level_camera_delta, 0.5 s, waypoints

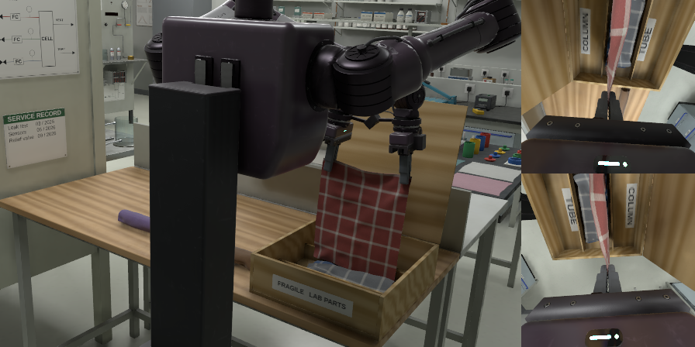R 376 379 1326, 7 100 -5, 55 0 84, 2. L 201 386 1442, -10 99 7, -55 0 -84, 2. Base. Camera 1544, 1 28 96, 100 -4 0

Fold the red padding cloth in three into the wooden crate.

R489522486500500500498 L490522486500500500498 B500500500
